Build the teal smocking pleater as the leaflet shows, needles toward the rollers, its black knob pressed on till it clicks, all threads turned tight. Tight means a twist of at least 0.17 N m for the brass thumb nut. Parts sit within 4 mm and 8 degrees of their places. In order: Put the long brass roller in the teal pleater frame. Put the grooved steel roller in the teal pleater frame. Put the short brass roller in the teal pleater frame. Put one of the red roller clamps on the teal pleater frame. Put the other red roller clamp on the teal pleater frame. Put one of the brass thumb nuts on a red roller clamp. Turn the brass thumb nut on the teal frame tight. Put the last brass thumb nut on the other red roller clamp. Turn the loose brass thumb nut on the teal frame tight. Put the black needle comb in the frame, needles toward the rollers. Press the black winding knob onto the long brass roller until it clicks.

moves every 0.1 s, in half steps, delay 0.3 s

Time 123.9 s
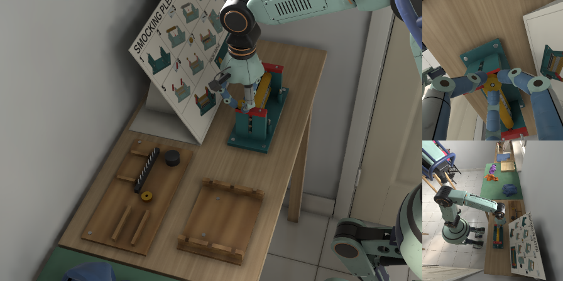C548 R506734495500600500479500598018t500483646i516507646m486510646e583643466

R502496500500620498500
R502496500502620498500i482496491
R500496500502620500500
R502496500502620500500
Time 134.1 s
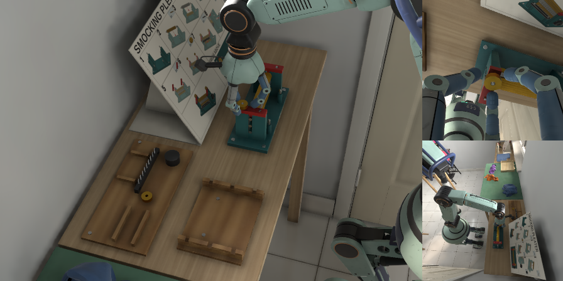C548 R506734495500600500547500588035t500474647i522513647m478512646e583643466

R500500500500388500500
R500500500498386500500
R500500500498384500500
R500500502500390500500
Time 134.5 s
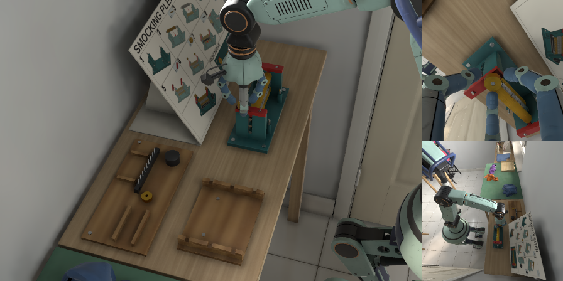C548 R506734495500600501486499599035t500474647i522513647m478512646e583643466

R500500500500434500500
R500500500500476500500
R500500500500496500500
hold
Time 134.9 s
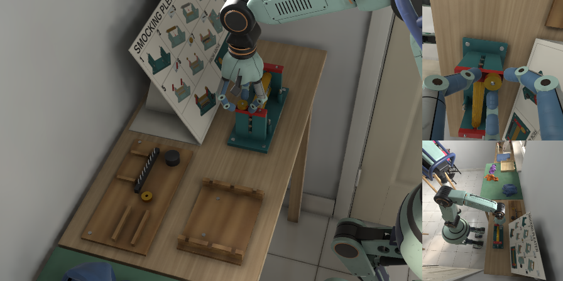C548 R506734496500600500419500559035t500474647i522513647m478512646e583643466

Rt500506500i495497500m504498500
hold
Rt500506500i495497500m504498500
Rt500506500i495497500m504498500
Rt500506500i495497500m504498500
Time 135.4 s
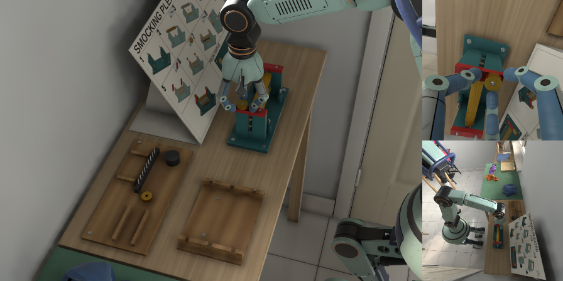C548 R506734495500600500417500555033t500475647i522513647m478512646e583643466

Rt500501499i497498499m504498500
Rt500500499i500499499m504498500
Rt500508497i491494496m507496497
Rt500519492i479488488m518490489
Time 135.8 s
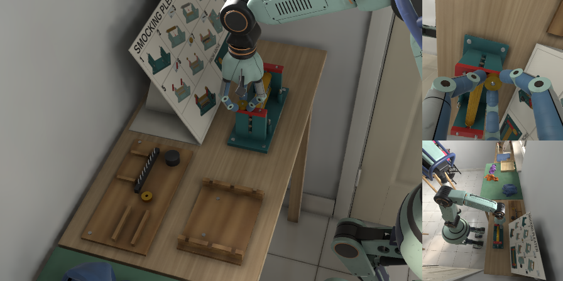C548 R507734495500600500417500555021t500482648i516510648m483510647e583643466

Rt500523489i474485484m522487485
Rt500521489i475486484
Rt500521488i474485483m524486484
Rt500524487i472484480m527485481
Rt500526485i469483477m529483478
Rt500527483i468482475m530483476
hold
R500500502500510500500t500527484i469482476
R500500502500522500500
R500500502500528500500
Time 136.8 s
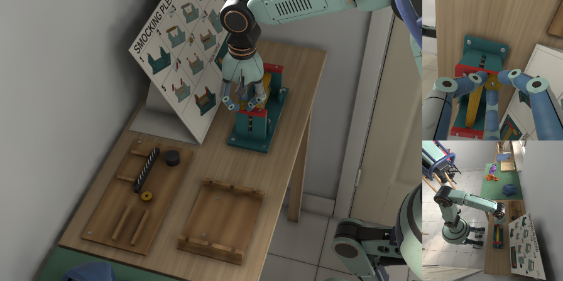C548 R506734495500600500417500556017t500484647i514508647m485508646e583643466

R500500502500532500500
R498498502500534500500i466485475m528481477
R498498500500532500500t500524486i468489478m525481480
R500498500500520500500t500526484i465489475m526478477
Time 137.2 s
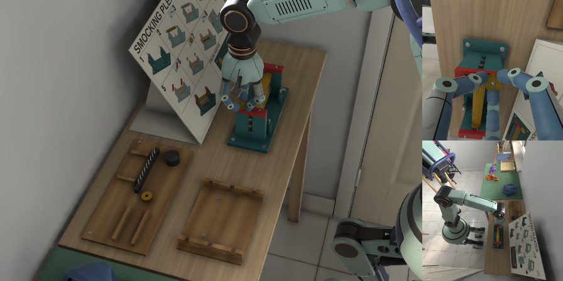C548 R507734495500600500425500566016t500484647i516506646m486510646e583643466

Ri464490476
Rm525476477
Ri464491476
R500498502502502500500
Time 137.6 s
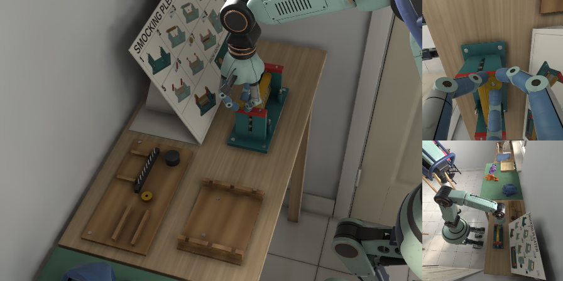C548 R507734495500600500440500580016t500485646i516504646m488512645e583643466

R500498502502512500500i463492476m525475477
R500498502500522500500
R500498502500530500500i462493476m524473477
R500498502500532500500
R500498502500534500500t501526484i461496475m523471476
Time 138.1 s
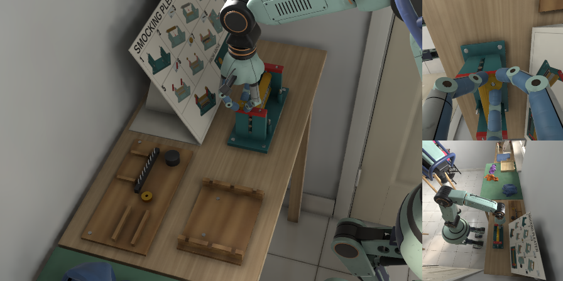C548 R507734495500600500443500582016t500485646i516504646m488512645e583643466

R500498502500534500500
R500498502502524500500t501526484i461499476m521468476
Rt501526484i460501476m520467476
Rt501526484i460502476m519465475
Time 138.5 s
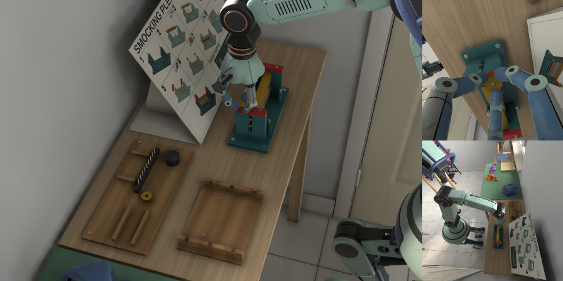C548 R507734495500600500462500592017t500485646i517502646m489514645e583643466

Rt502526484i460503476
Rt501520489i467501483m517471482
Rt500507497i490498496m507492496
Rt500499500i501499500m500501500
Rt500497500i503501500m497501500
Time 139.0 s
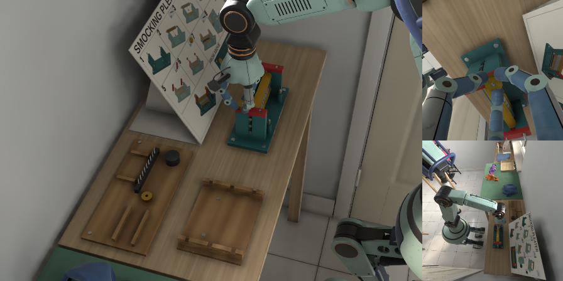C548 R506734495500600500470500596017t500484646i516503646m490514645e583643466

R500500502t500496500i503503500m495502500
Rt500492499i506508499m489502500
Rt500492499i504511500m491499501
Rt500496500i501508501m494497501
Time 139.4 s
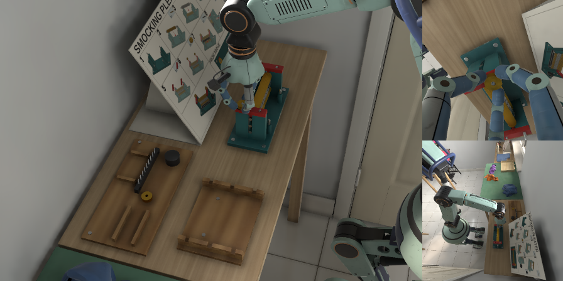C548 R507734495500600500471500596023t500481647i520502646m488516646e583643466

Ri499504501
Ri499501500m499498500
hold
Rm499499500
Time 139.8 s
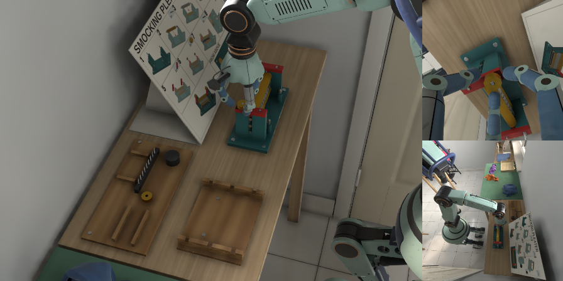C548 R506734496500600500472500596036t500474646i523512647m479515646e583643466

hold
R500498500
R500484500
R498468498500498502500
R487464489504482506500
R474472476511462511500
R461490463519442517500
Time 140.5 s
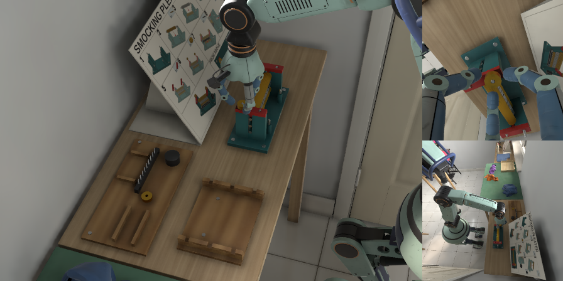C548 R506732495500600500472500596035t500474647i522512646m478513646e583643466

R451506453526426522500
R446512448526418524500
R446512448526418524500
R444512450523416520500
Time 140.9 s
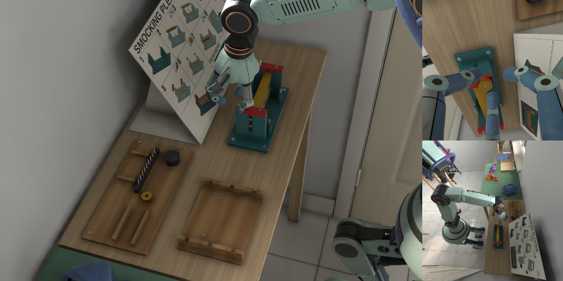C548 R500727490488599509443486581035t500474647i522512646m478513646e587641464

R440514448523414516500
R438516446521414511500
R436514444518412503500
R432514444516412493500
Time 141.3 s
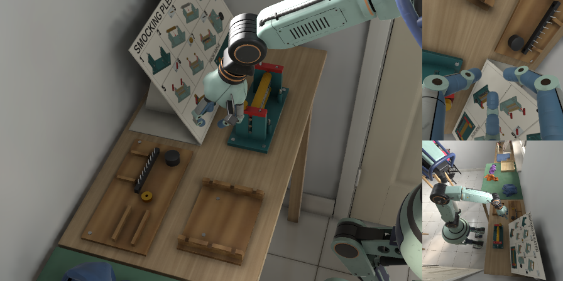C548 R487730479466593513411464529035t500474647i522512646m478513646e589640462

R428516445513414485500
R426516441512416475500
R426516441514418467500
R428518441514420465500
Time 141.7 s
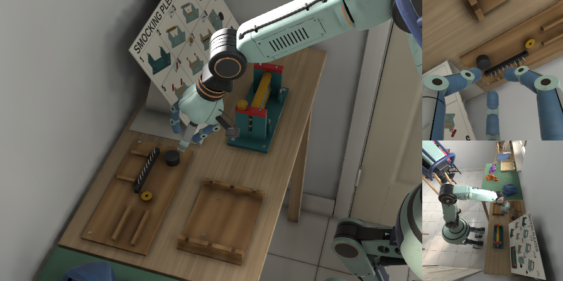C548 R473733467462593502413465465035t500474647i522512646m478513646e580644462

R432522444514426465500
R449534457512442473500
R466550470509460483500
R481550485503480492500
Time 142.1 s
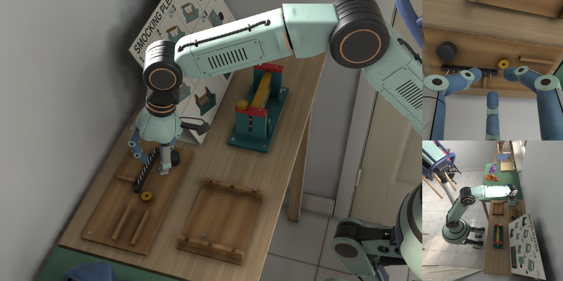C548 R458736454487599496444490418035t500474647i522512646m478513646e555659459

R492542495502494496500
R500524502
R502508502500500502500
R500500500
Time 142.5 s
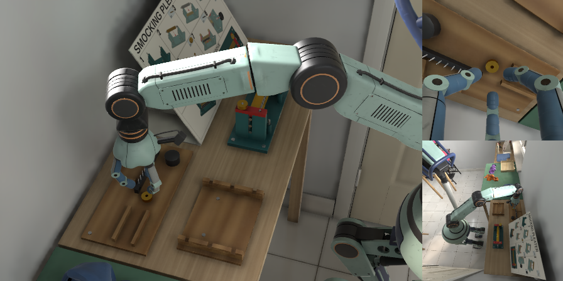C548 R452746448500600500466500406035t500474647i522512646m478513646e539678454

hold
R500502500
R500512500
R500522500
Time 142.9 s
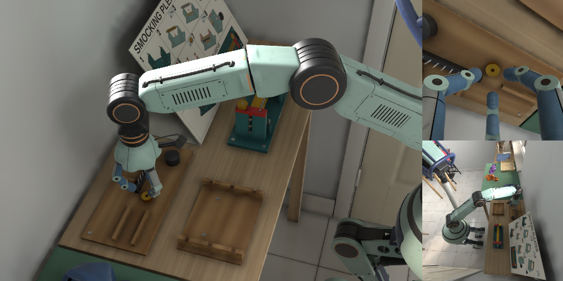C548 R452748448500600500466500406035t500474647i522512646m478513646e538679454

R500530500500500498500
R500534500
R500532500
R500528500
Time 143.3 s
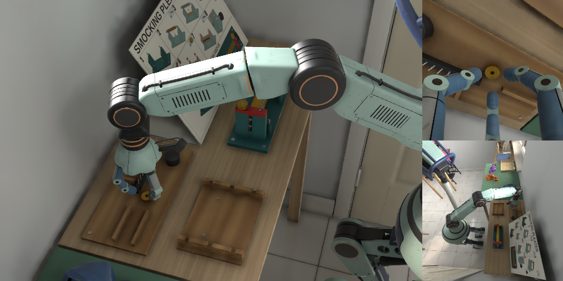C548 R452751448500600500466500406035t500474647i522512646m478513646e538679454

R500516500
hold
hold
hold
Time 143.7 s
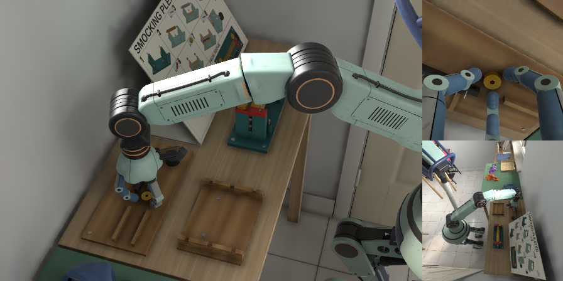C548 R452757448501600500466500406035t500474647i522512646m478513646e537681454

R500500500
Rt500505500i496498500m504498500
hold
Rt500505500i496498500m504498500
Rt500505500i496498500m504497500
Rt500505500i496498500m504497500
Rt500506500i496498500m504497500
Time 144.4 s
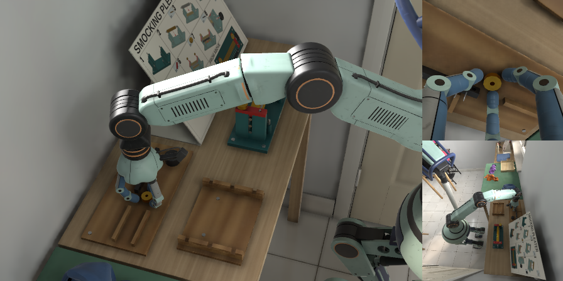C548 R452758448500600500466500406029t500478647i520511646m480512646e537681454

Rt500501500i499500500m501500500
Rt500505497i494497497m505497497
Rt500509495i489494494m511494494
Rt500511494i486492492m514492492
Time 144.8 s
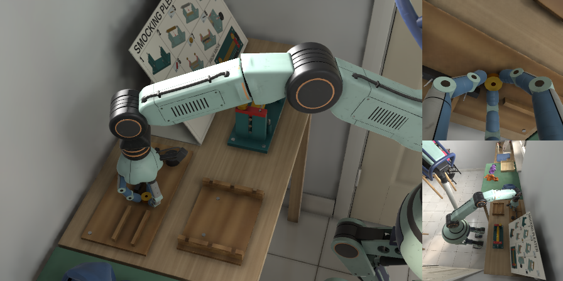C548 R452758448500600500466500406021t500483648i517509647m484509647e537681454

hold
hold
R500482500
R500464500
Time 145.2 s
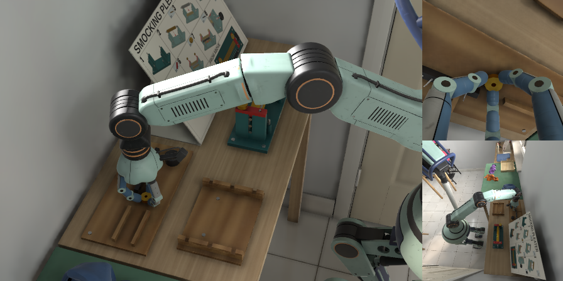C548 R452758448500600500466500406018t500484646i516509646m485509646e537681454

R502446502500498502500
R507436508
R515430517504494506500
R524438530507488510500
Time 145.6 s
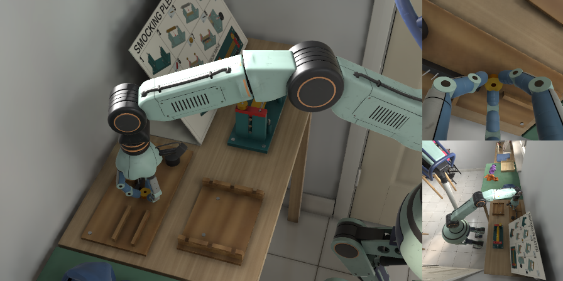C548 R452753448500600500466500406018t500484646i516509646m485509646e537680454

R539448549509482515500
R557456568513474521500
R568466580516470525500
R570472583516470525500
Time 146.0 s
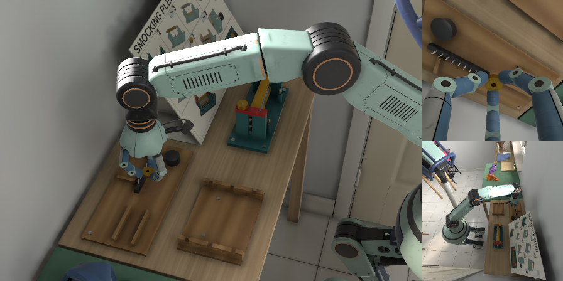C548 R456739453494600503473501404018t500484646i516509646m485509646e544671455

R570478583516470523500
R570478583515470521500
R570480583513472517500
R568482586511472511500t500509496i487494494m513491493
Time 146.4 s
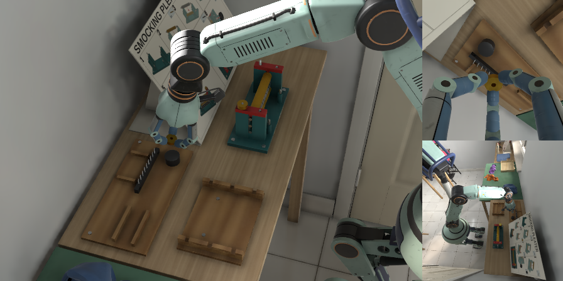C548 R469732471474596511493509401018t500484646i516508646m485509646e566651461

R566484586508474501500
R564486586506474496500
R566488586501476488500
R566490586501476482500
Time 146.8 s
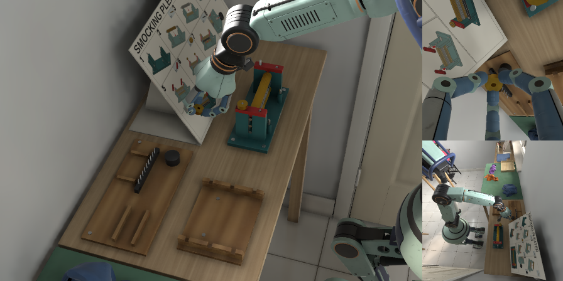C548 R484728489461591512513518403018t500484646i516509646m485509646e586641463

R562492588498476476500
R562494588498478470500
R562494586498480468500
R562496586498480468500
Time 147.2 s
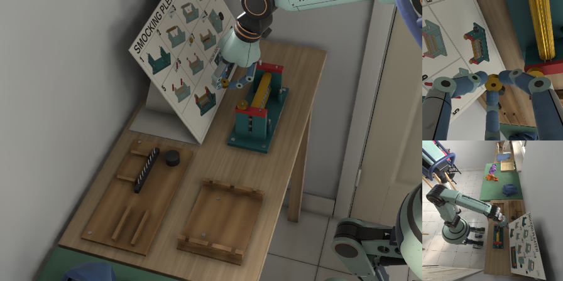C548 R498725508468594506533517407018t500484646i515509646m484509646e591640464

R558500580498480468500
R551508569498482472500
R531520542501490482500
R511528517501496492500
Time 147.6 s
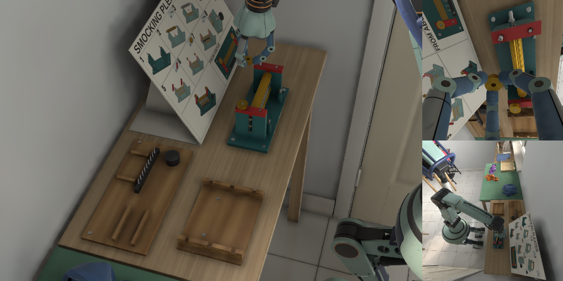C548 R512724526488599500549506413018t500484646i515509646m484509646e585643471

R502520504
hold
R500500500
hold
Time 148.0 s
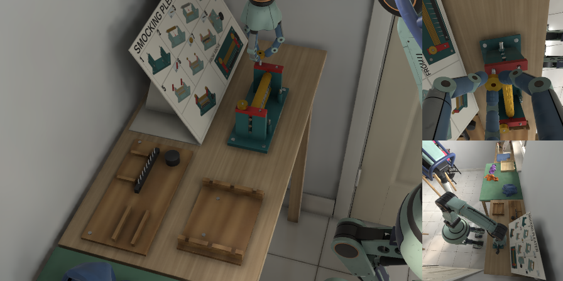C548 R518729534499600499555500417018t500484646i515509646m484509646e581646477

Rm514493493
R500504500
R500510500
R500514500
R500516500
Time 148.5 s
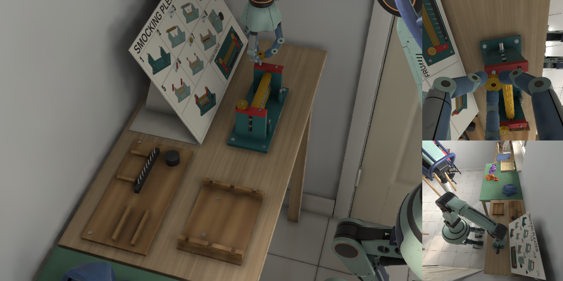C548 R518729534499600500555500417018t500484646i515509646m485509646e580646477

R500516500
R500514500
R500508500
hold
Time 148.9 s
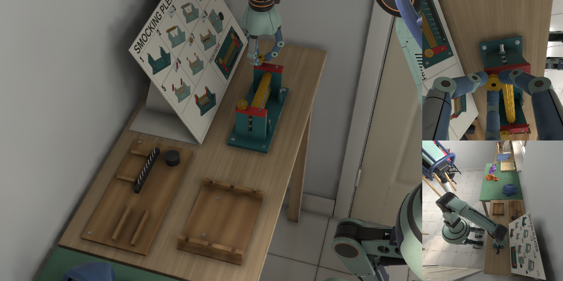C548 R518732534499600500555500417018t500484646i515509646m485509646e580646477

hold
R500502500500522500500
R500502500500548500500
R500502500502578500500
R500502500502604500500i485496493m513491492
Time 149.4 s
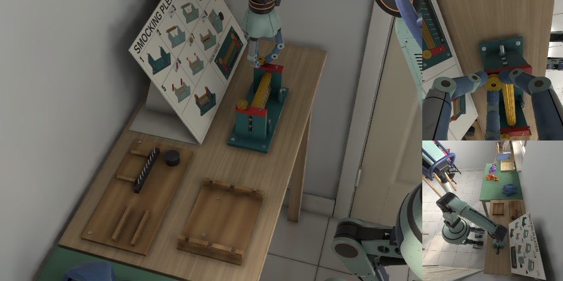C548 R518733534499600500555500417018t500484646i516509646m485509646e580646478

R500502500500616500500
R502502500498618500500
R502502500500618498500
R500502500500618498500
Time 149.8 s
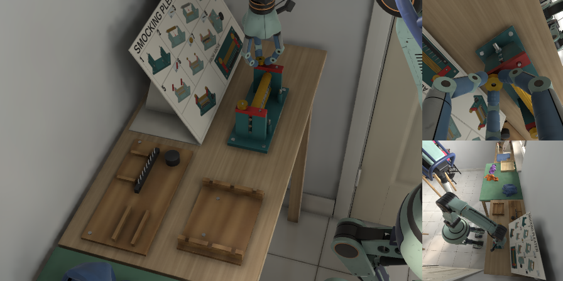C548 R518733534499600501504501400018t500484646i516508646m486510646e580646477

R500502500500616500500
R500502500500616500500
R500502500500618500500m512491493
R500502500500618500500
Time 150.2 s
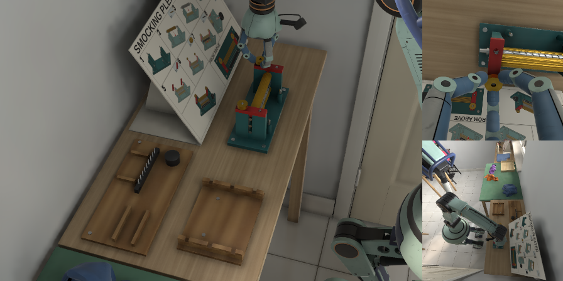C548 R519733534500600501426501433018t500484646i516508646m485509646e580646477

R500500498500616500500
R500500498500616500500
R500502500500618500500
R500502500500618498500
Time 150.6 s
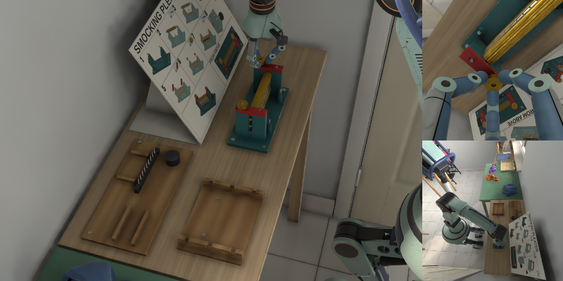C548 R519733534500600500401500514018t500484646i516508646m485509646e580646477

R500500500500618498500
R500500500500618500500
R500500500500616500500
R500500500500614500500
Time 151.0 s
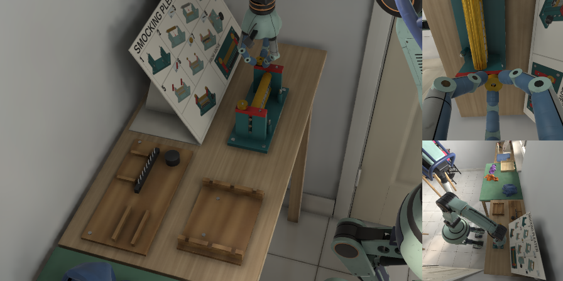C548 R519733533500600500447500585018t500484646i515509646m485509646e580646477

R500500500500616498500
R500500500500618498500
R500500500502618500500
R500500500502616500500
